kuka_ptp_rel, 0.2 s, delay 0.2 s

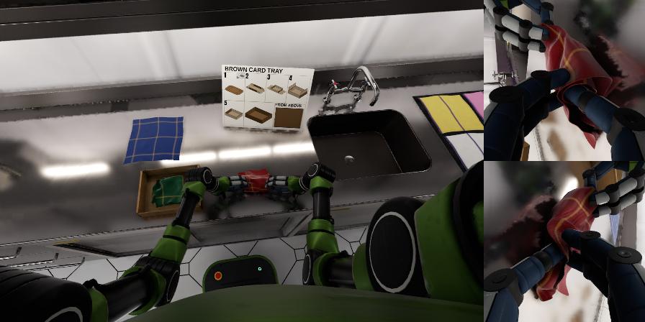R joints 22 -5 86 24 -87 -89, 440 -181 49, 31 84 -44, 29 36 89, 0, tips 0 -7 146, 12 6 148, -12 7 147. L joints -19 2 79 25 -73 -66, 458 -78 56, 11 -90 -43, -14 41 -90, 0, tips 0 8 146, 12 -4 148, -12 -4 147. Torso joints 840. Base. Camera 98 -10 928, 48 -7 -88, -15 -99 0

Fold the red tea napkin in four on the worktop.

R: PTP_REL {A1 0.41, A2 1.28, A3 -1.31, A4 1.68, A5 -1.96, A6 1.33}
L: PTP_REL {A1 1.40, A2 2.41, A3 -3.08, A4 3.46, A5 -3.84, A6 1.76}
L: GRIP(0.5)
